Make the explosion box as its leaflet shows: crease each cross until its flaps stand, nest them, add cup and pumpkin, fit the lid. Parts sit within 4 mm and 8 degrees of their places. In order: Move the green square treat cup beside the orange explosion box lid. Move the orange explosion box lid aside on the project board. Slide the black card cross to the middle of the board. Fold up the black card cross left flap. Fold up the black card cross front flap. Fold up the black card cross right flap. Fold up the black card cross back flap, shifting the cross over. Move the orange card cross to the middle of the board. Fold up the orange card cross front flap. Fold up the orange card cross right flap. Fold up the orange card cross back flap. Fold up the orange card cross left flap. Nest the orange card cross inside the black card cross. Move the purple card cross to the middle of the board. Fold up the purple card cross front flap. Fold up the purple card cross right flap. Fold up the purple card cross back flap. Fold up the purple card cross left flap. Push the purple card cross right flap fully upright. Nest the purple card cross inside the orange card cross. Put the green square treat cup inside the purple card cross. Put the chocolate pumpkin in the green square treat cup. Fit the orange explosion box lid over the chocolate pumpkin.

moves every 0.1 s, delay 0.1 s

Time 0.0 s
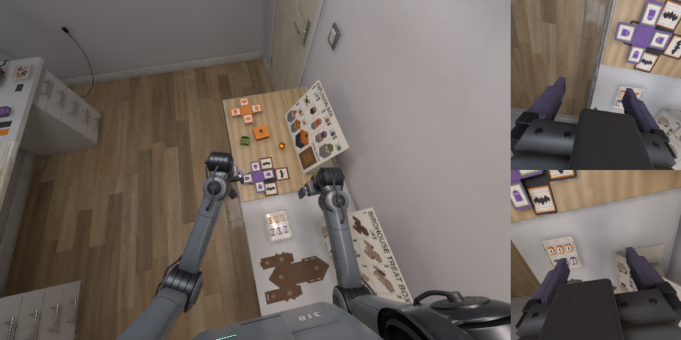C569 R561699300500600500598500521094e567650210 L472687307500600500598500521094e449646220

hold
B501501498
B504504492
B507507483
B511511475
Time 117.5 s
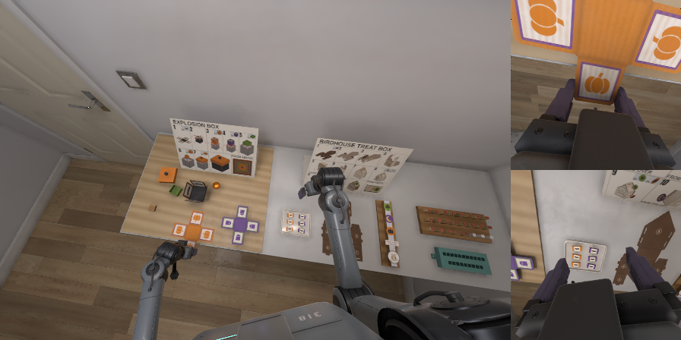C569 R564701301500600500598500519094e568652211 L419748244500600500599500484065e431646169

hold
hold
hold
hold
L501496500
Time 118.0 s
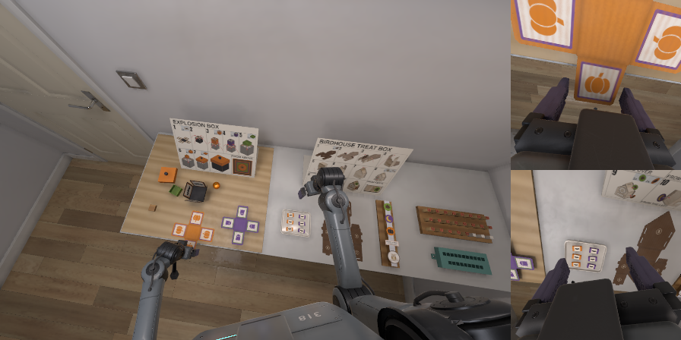C569 R564701301500600500598500519094e568652211 L419748243500600499599500484085e431646169

L501488500
L500480500
L500473500
L500472500
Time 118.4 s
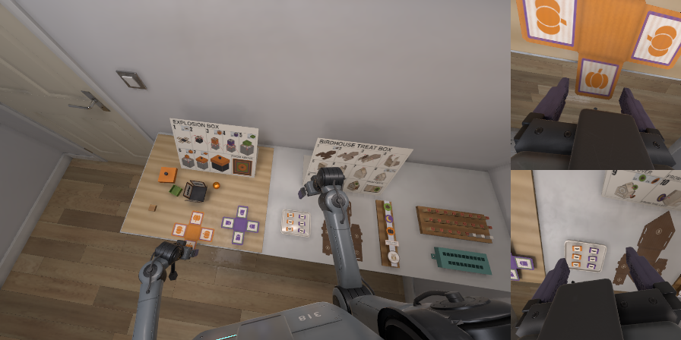C569 R564701301500600500598500519094e568652211 L419743243500600499599500484085e433646167

L500477499
L500485500
L500494500
hold
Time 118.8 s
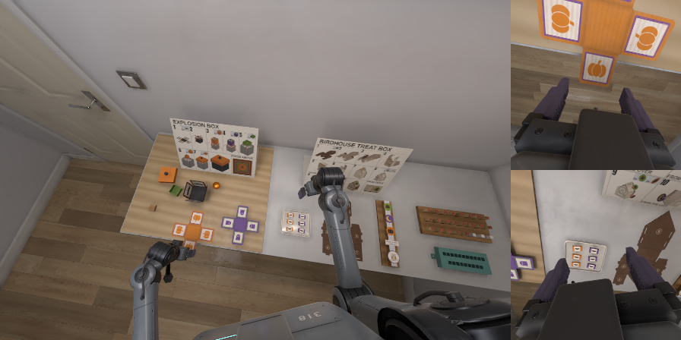C569 R564701301500600500598500519094e568652211 L419733243500600500599500484085e439646165

hold
hold
L500500500500499500500
L501501500502496500500
L501503499504492499500
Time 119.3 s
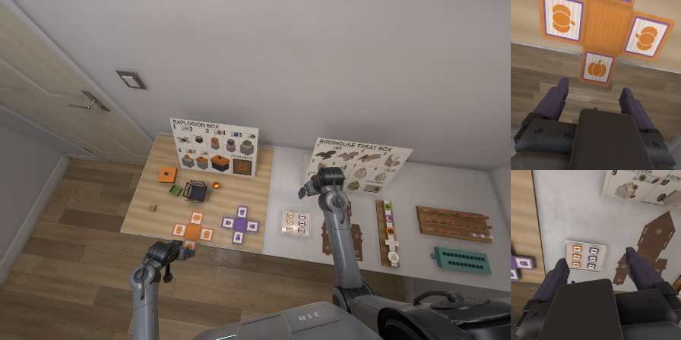C569 R564701301500600500598500519094e568652211 L419732244500600500599500486085e439646165

L502506497505486497500e500496491
L502507497507480496500e497494488
L502507496510475495500e496492483
L502507495511471493500e497490480
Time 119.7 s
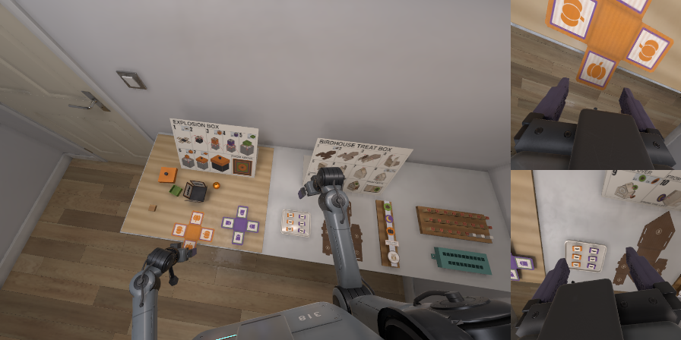C569 R564701302500600500598500519094e568652211 L420736242504599512599494515085e439643159

L501505494512469491500e497488479
L500503494513467489500e496486478
L499501493513466488500e496485477
L497498492513466486500e496484478
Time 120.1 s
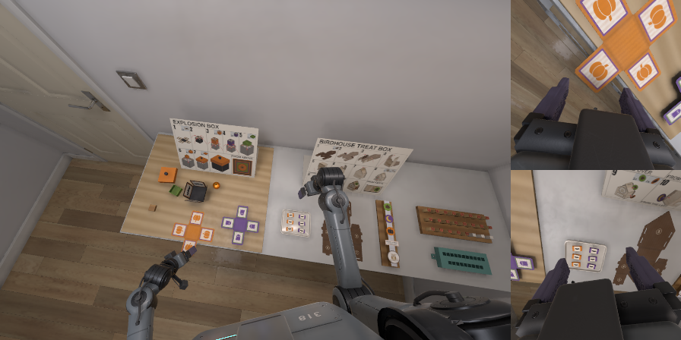C569 R564701301500600500598500519094e568652211 L420737240508595530581476553085e438639153

L497494492513468485500e496484479
L496492491512471485500e496484480
L496491491511475485500e496486483
L497491492510479486500e496487486
